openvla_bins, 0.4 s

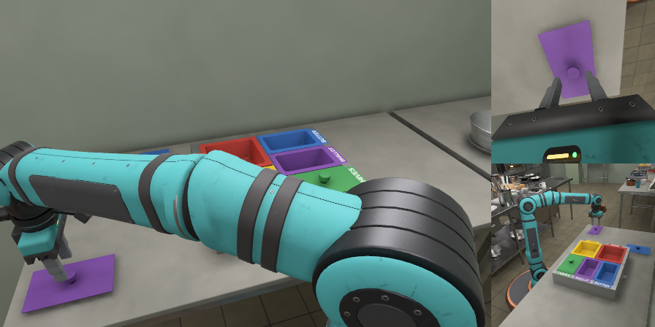R -362 199 636, 1 82 57, 28 54 -79, 46. Camera 585, -1 -82 -57

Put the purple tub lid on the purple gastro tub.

129 137 134 128 128 128 107
